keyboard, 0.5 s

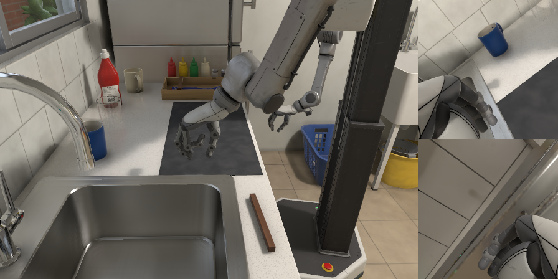R 347 738 1493, -26 97 5, -95 -26 17, 15, tips 16 35 135, 25 66 135, 7 66 135, -11 66 131. L -25 410 696, 0 100 0, 100 0 -1, 30, tips 15 -28 134, 26 -74 136, 6 -74 135, -11 -43 71. Base. Camera 1400, 0 47 88, 100 0 0

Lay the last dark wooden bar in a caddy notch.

R> d2 r1 s1 L> d2 s2 x1 B -68 60 4.6
